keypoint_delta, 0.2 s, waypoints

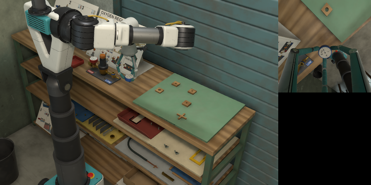R -46 1018 1544, 0 100 0, -46 -1 -89, 44, tips 0 -27 199, 25 15 199, -25 14 199. Base. Camera 1971, 0 59 81, 100 -1 0

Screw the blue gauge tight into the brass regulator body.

R457490552485500492518501511t500511498i486491496m514492496 B500500500
